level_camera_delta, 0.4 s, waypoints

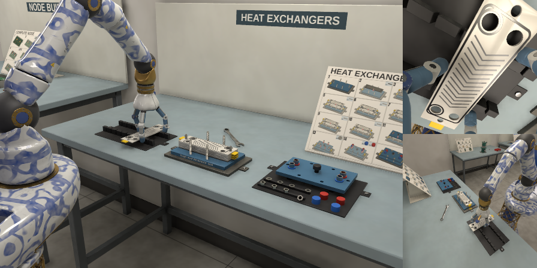R -200 465 1260, -3 100 2, 80 4 -60, 96, tips 0 -37 148, 56 34 147, -56 34 147. Base. Camera 496, 0 35 94, 100 1 0

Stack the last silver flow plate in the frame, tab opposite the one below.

R500454500500499500485t500507498i500499500m500499500
